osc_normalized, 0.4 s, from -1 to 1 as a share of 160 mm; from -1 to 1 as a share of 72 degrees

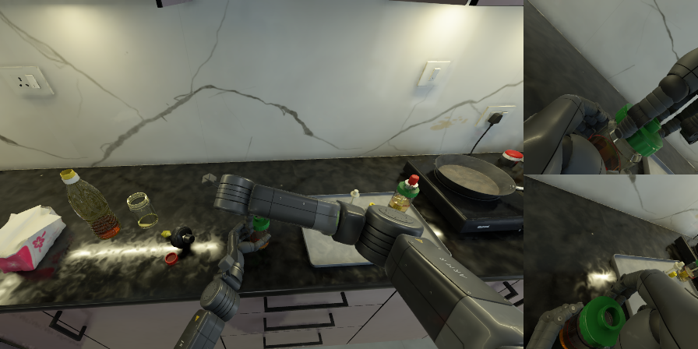R 477 -20 115, 0 1 -100, 77 -64 -1, 66, tips 16 6 124, 24 87 125, 6 87 125, -10 40 62, -22 40 56. L 481 -19 63, 57 -81 -13, -82 -57 1, 51, tips 16 -13 124, 20 -79 125, 4 -80 125, -12 -81 121, -28 -77 109. Base. Head -3 40. Camera 77 -4 625, 76 -4 -64, -5 -100 0

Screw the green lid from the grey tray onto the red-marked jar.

[0.006, -0.005, -0.002, 0.006, -0.001, 0.448, -0.35, 0.000, 0.000, 0.000, 0.000, 0.000, 0.000, 0.000, 0.000, 0.000, 0.000, 0.000, 0.015, -0.002, 0.000, 0.013, 0.000, 0.000, 0.000, 0.000, 0.000, 0.000, 0.24, -0.007, -0.004, 0.001, 0.000, 0.000, 0.000, 0.000, 0.000, 0.000, 0.000, 0.000, 0.000, 0.000, 0.000, 0.000, 0.000, 0.000, 0.000, 0.000, 0.000]
